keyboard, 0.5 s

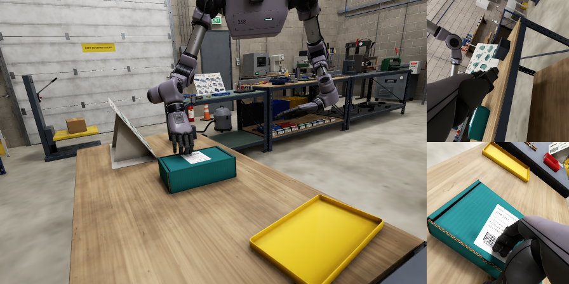R -126 283 861, -10 97 23, 38 25 -89, 46, tips 14 16 125, 23 76 125, 5 78 125, -14 78 122, -35 78 109. L 378 300 1104, -39 81 -44, 91 29 -28, 30, tips 55 -104 74, 30 -143 97, 5 -153 102, -20 -144 98, -44 -122 85. Base. Camera 378, -2 30 95, 100 7 0

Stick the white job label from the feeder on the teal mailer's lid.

R> d37 r1 s11 z2 index 0 1 -1 L> x1
